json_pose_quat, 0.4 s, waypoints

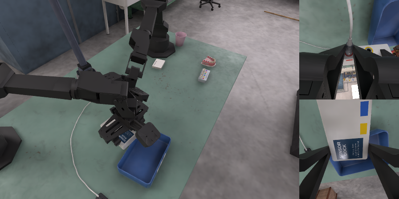R 427 -125 112, -3 0 -100, 1 100 0, 62. L 347 -73 110, 13 -57 -81, 99 3 14, 12. Camera 665 -290 608, -44 50 -75, 74 67 2
{"right": {"position": [0.427, -0.125, 0.112], "rotation": [0.015, -0.004, -1.000, 0.002], "gripper": 0.062}, "left": {"position": [0.347, -0.073, 0.110], "rotation": [0.264, 0.678, 0.666, -0.163], "gripper": 0.012}}

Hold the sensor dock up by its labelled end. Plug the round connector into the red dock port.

{"right": {"position": [0.426, -0.124, 0.113], "rotation": [0.015, -0.013, -1.000, -0.001], "gripper": 0.057}, "left": {"position": [0.344, -0.078, 0.111], "rotation": [0.264, 0.679, 0.665, -0.163], "gripper": 0.002}}
